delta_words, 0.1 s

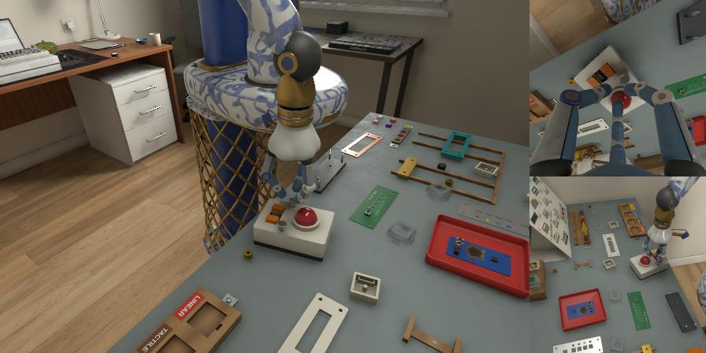R 47 379 512, 0 100 1, 100 0 1, 22, tips 0 -19 147, 17 9 146, -17 9 146. Base. Camera 480, -1 56 83, 100 2 0

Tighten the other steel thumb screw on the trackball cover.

R right 3 away 8 ccw 26 open 1t500500500i500500500m500500500 B500500500
